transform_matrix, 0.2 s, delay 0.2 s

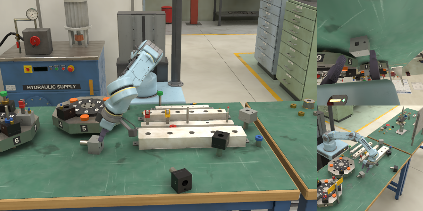R 738 -144 75, -10 -41 -91, 98 -22 -1, 61. Base. Camera 1801 0 655, -92 4 -40, 5 100 0
matrix: 0.198 0.975 -0.100 0.738 0.886 -0.222 -0.407 -0.144 -0.419 -0.008 -0.908 0.075; gripper: 0.061
base: 0.000 0.000 0.000

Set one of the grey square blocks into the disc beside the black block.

matrix: 0.185 0.975 -0.127 0.739 0.825 -0.224 -0.520 -0.139 -0.535 -0.009 -0.845 0.065
